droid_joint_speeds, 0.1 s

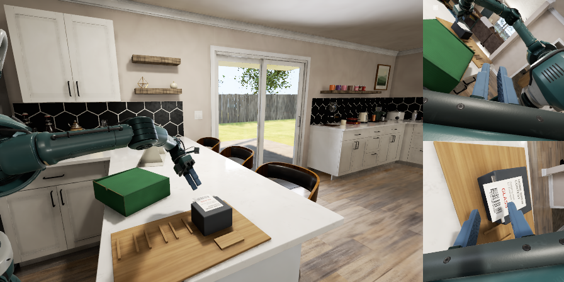R joints 97 26 -119 64 75 -98 57, 573 -351 125, -5 -68 -73, -32 -68 66, 44. L joints 5 56 4 100 146 -84 -45, 378 263 240, 0 -100 0, -86 0 52, 14. Torso joints 495. Base. Camera -3 -851 466, 79 58 -20, 59 -81 -1

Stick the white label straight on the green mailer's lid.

[0.00, 0.02, -0.29, -0.03, 0.12, 0.27, 0.02, 0.60, 0.01, 0.01, 0.01, 0.01, 0.01, 0.01, 0.02, 0.87, -0.008, 0.000, 0.000, 0.00]
